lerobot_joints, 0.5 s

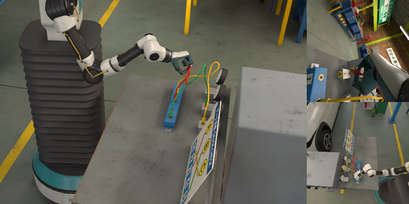R joints 21 5 109 22 -66 -51, 597 -212 137, 59 -17 -79, 62 72 31, 2, tips 18 33 107, 19 55 109, 6 45 62, -11 43 56, -22 42 51. Torso joints 352. Base. Camera 412 -1885 1214, 1 80 -60, 100 1 3
{"j1.pos": 20.7, "j2.pos": 4.6, "j3.pos": 109.1, "j4.pos": 22.4, "j5.pos": -66.2, "j6.pos": -51.5, "grip.pos": 2, "thumb_x.pos": 18.2, "thumb_y.pos": 32.9, "thumb_z.pos": 106.7, "index_x.pos": 18.5, "index_y.pos": 55.5, "index_z.pos": 108.7, "middle_x.pos": 6.5, "middle_y.pos": 44.7, "middle_z.pos": 62.5, "ring_x.pos": -10.6, "ring_y.pos": 42.7, "ring_z.pos": 56.3, "little_x.pos": -22.0, "little_y.pos": 41.5, "little_z.pos": 51.1, "t1.pos": 352.3, "forward.pos": 0.0, "left.pos": 0.0, "turn_left.pos": 0.0}

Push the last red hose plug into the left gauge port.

{"j1.pos": 29.1, "j2.pos": -2.5, "j3.pos": 90.3, "j4.pos": 9.0, "j5.pos": -50.7, "j6.pos": -71.8, "grip.pos": 0, "thumb_x.pos": 18.7, "thumb_y.pos": 48.6, "thumb_z.pos": 96.6, "index_x.pos": 23.0, "index_y.pos": 36.0, "index_z.pos": 94.6, "middle_x.pos": 6.5, "middle_y.pos": 44.8, "middle_z.pos": 62.4, "ring_x.pos": -10.8, "ring_y.pos": 43.0, "ring_z.pos": 56.1, "little_x.pos": -21.6, "little_y.pos": 41.5, "little_z.pos": 51.1, "t1.pos": 352.3, "forward.pos": 0.1, "left.pos": 0.0, "turn_left.pos": 0.0}
